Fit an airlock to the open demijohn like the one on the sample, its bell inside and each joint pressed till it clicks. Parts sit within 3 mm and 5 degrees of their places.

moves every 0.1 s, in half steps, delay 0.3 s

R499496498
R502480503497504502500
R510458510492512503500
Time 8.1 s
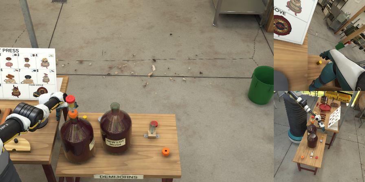C547 R407840532500600500552500585096t515488623i521606624m504606625r487607622l472604602e396744444

R513448515491516504500e493508498
R509456508494514505500e483544477
R506462501496510505500e483540477
R506462501498508504500e493514490
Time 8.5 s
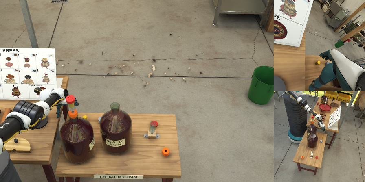C547 R408834534498600497557504582096t515488623i521606624m504606625r487607622l472604602e397742445

R507462502497508502500e501496502
R505464504495508504500e503490508
R511446505496514505500
R518418501498520507500
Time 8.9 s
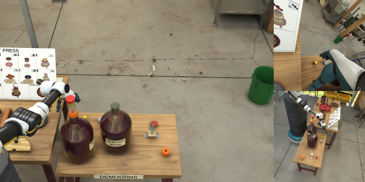C547 R410827535494600494563509577096t515488623i521606624m504606625r487607622l472604602e394749442

R521402495499524508500
R520396490499524508500
R518398484500524507500
R520396483504524505500
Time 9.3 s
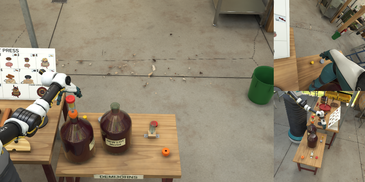C547 R414813536489599493571513569096t515488623i521606624m504606625r487607622l472604602e394750441

R517398480504524505500
R516398478504522505500
R517398475505522504500
R515398474505524504500
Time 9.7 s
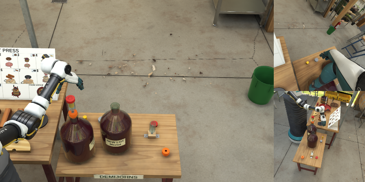C547 R418792533483598497582516556096t515488623i521606624m504606625r487607622l472604602e393752440

R515398474505524504500
R515400474505522504500
R512414476505518504500
R509434481504514502500
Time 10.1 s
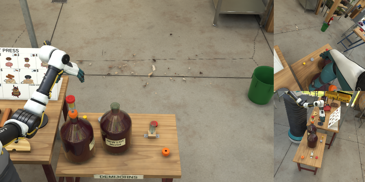C547 R421770527479598505589517541096t515488623i521606624m504606625r487607622l472604602e393751441

R505458489503508500500
R499480496500504500500
R497494500
hold
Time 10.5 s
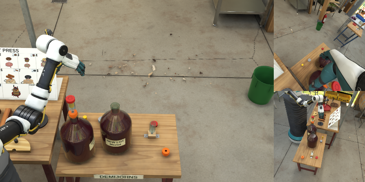C547 R424754523478597511594518530096t515488623i521606624m504606625r487607622l472604602e396747443

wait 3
R496496498
hold
R494496499
hold
hold
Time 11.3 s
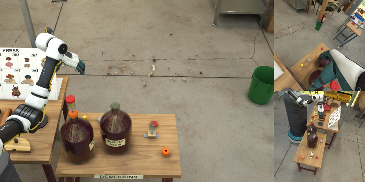C547 R424753523478597511594518530096t515488623i521606624m504606625r487607622l472604602e396746443

hold
B500498501
B499496503
B498493506
B498489508
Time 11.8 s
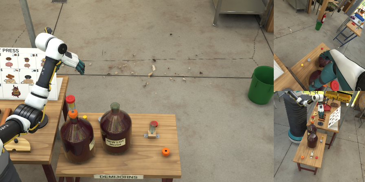C547 R424753523478597511594518530096t515488623i521606624m504606625r487607622l472604602e396746443

B498486509
B497483511
B497481514
B496478516
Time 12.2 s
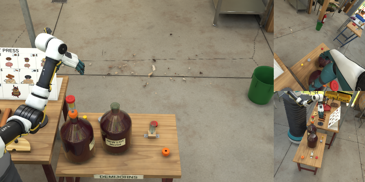C547 R424753522478597511593518531096t515488623i521606624m504606625r487607622l472604602e397746442

R499496498 B496475518
B495472520
B495470522
B494468523
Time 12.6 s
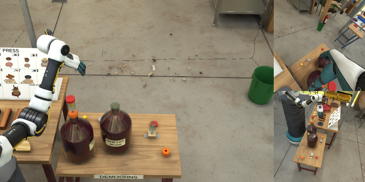C547 R426753520477597510592518535096t515488623i521606624m504606625r487607622l472604602e402746439

B494465525
B494462527
B494460528
B493458530
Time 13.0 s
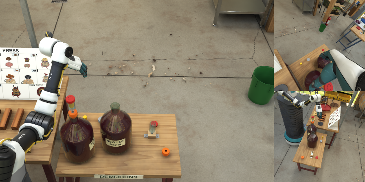C547 R428753517477597508589518541096t515488623i521606624m504606625r487607622l472604602e409746435

B493456532
B493454533
B493453533
B492451535
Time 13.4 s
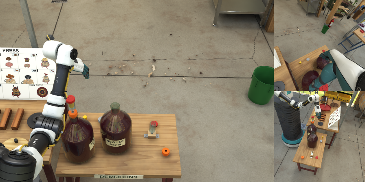C547 R430753513476597506585518549096t515488623i521606624m504606625r487607622l472604602e419746429

B492449537
B492448537
B492446538
B491445539
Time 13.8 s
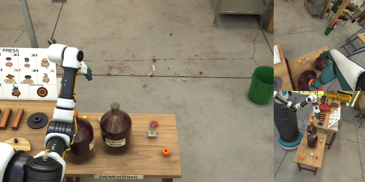C547 R434753508475597503579518558096t515488623i521606624m504606625r487607622l472604602e431746424

B491444540
B491443541
B492443540
B492443540
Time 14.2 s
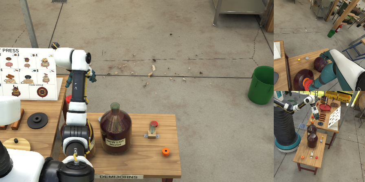C547 R439753503475597501572518567096t515488623i521606624m504606625r487607622l472604602e446746420

B491442541
B491443541
B491442542
B492442541
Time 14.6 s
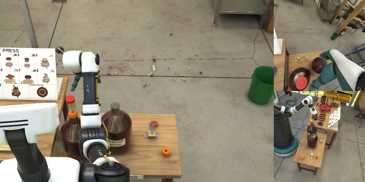C547 R445753499475597497563518575096t515488623i521606624m504606625r487607622l472604602e462746417

B492442541
B492444540
B491444540
B491445540
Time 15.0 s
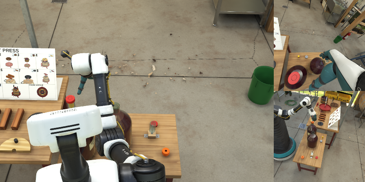C547 R451753496476597494553518583096t515488623i521606624m504606625r487607622l472604602e478746416

B491445540
B492446539
B492447537
B492448536
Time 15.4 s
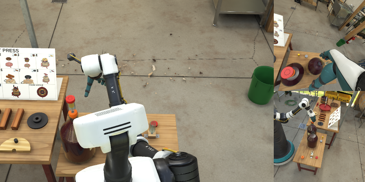C547 R457753493477597492543518588096t515488623i521606624m504606625r487607622l472604602e494746418

B492450535
B493452535
B493454533
B493456531
